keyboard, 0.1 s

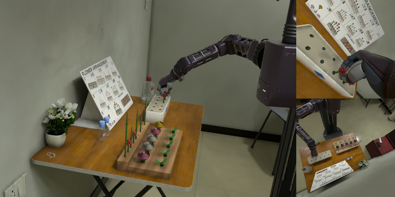R 123 505 1629, 4 98 19, -98 0 21, 14, tips 12 24 104, 20 51 106, 5 50 105, -8 36 48, -18 35 43. Base. Camera 616, 2 31 95, 100 -7 0

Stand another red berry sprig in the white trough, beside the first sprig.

> f3 w1 x14
